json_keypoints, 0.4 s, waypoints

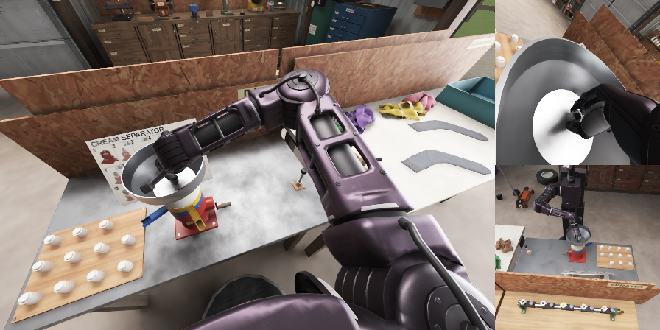R 465 98 275, 2 -1 -100, 86 50 1, 13, tips 14 28 104, 20 54 105, 4 53 104, -8 36 47, -18 35 43. Base. Head -18 50. Camera 125 -25 683, 61 -20 -77, -31 -95 0
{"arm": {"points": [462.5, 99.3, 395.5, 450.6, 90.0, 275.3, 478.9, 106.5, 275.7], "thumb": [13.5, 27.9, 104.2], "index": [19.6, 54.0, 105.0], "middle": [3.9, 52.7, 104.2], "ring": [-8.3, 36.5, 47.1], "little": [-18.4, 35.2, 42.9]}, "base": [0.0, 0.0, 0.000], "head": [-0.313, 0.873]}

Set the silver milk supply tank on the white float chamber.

{"arm": {"points": [462.5, 99.3, 389.5, 456.1, 93.2, 269.4, 473.4, 103.3, 269.6], "thumb": [14.6, 49.2, 95.8], "index": [18.0, 42.8, 100.9], "middle": [4.6, 42.2, 99.3], "ring": [-8.4, 35.7, 46.7], "little": [-18.0, 34.9, 43.0]}, "base": [0.0, 0.1, 0.000]}
